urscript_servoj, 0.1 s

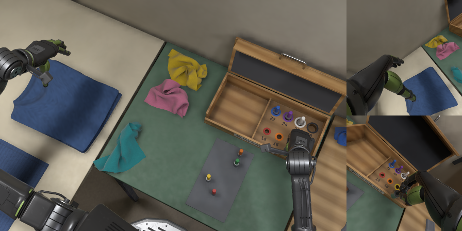R joints 54 45 -40 92 49 -77 23, 590 -285 971, 0 -1 -100, 99 10 0, 3, tips 15 38 123, 24 56 125, 6 56 125, -10 43 56, -22 42 51. L joints 3 109 24 97 104 -77 15, 421 449 1226, 0 0 -100, -100 -1 0, 96, tips 15 12 123, 21 -106 124, 4 -106 125, -13 -107 122, -28 -104 102. Torso joints 432. Base. Camera 84 -174 2371, 29 19 -94, 45 -89 -4
servoj([0.9482, 0.7874, -0.6991, 1.5971, 0.8578, -1.3522, 0.4066]) # right
rq_move(246) # right
set_thumb([0.015, 0.038, 0.123]) # right
set_index([0.024, 0.056, 0.125]) # right
set_middle([0.006, 0.056, 0.125]) # right
set_ring([-0.010, 0.043, 0.056]) # right
set_little([-0.022, 0.042, 0.051]) # right
servoj([0.0572, 1.8968, 0.4127, 1.6979, 1.8151, -1.3449, 0.2662]) # left
rq_move(0) # left
set_thumb([0.015, 0.012, 0.123]) # left
set_index([0.021, -0.106, 0.124]) # left
set_middle([0.004, -0.106, 0.125]) # left
set_ring([-0.013, -0.107, 0.122]) # left
set_little([-0.028, -0.104, 0.102]) # left
set_torso([0.432])
set_base([0.000, 0.000, 0.0000])

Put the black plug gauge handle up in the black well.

servoj([1.0090, 0.7242, -0.7089, 1.4247, 0.8139, -1.3199, 0.3754]) # right
rq_move(255) # right
set_thumb([0.016, 0.051, 0.119]) # right
set_index([0.022, 0.048, 0.122]) # right
set_middle([0.006, 0.048, 0.121]) # right
set_ring([-0.011, 0.042, 0.056]) # right
set_little([-0.021, 0.041, 0.051]) # right
